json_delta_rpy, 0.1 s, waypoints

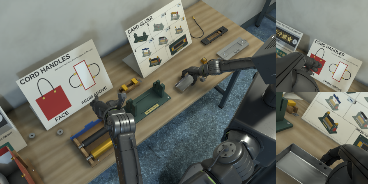R 428 -340 23, 11 19 -98, 98 -21 7, 53, tips 13 7 105, 20 73 106, 5 73 105, -8 34 52, -18 33 47. L 529 212 449, 24 -79 -57, -91 -39 16, 81, tips 13 10 103, 18 -89 104, 3 -89 105, -11 -90 102, -24 -88 86. Base. Camera 139 626 1303, 31 -48 -82, -84 -55 0

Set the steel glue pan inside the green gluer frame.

{"right": {"position": {"x": 0.2, "y": 0.2, "z": 6.7}, "grip": 0.48, "thumb": {"thumb_x": 0.9, "thumb_y": 16.8, "thumb_z": -1.0}, "index": {"index_x": -1.0, "index_y": -7.8, "index_z": 0.0}, "middle": {"middle_x": -0.1, "middle_y": -8.8, "middle_z": -1.1}, "ring": {"ring_x": -0.1, "ring_y": 0.1, "ring_z": -0.5}, "little": {"little_x": -0.1, "little_y": 0.0, "little_z": -0.9}}, "left": {"position": {"x": -0.6, "y": -0.1, "z": 0.3}, "rotation": {"roll": 0.0, "pitch": -0.1, "yaw": 0.0}}}
